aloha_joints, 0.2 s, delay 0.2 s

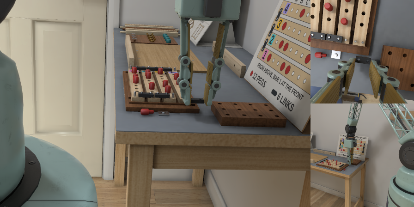R joints 31 39 118 0 23 -32, 603 -347 56, 0 0 -100, 1 -100 0, 33. Torso joints 105. Camera -285 -147 327, 94 -12 -32, -10 -99 6
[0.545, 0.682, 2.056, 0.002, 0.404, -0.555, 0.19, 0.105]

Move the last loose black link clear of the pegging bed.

[0.567, 0.660, 2.110, 0.002, 0.373, -0.577, 0.00, 0.105]
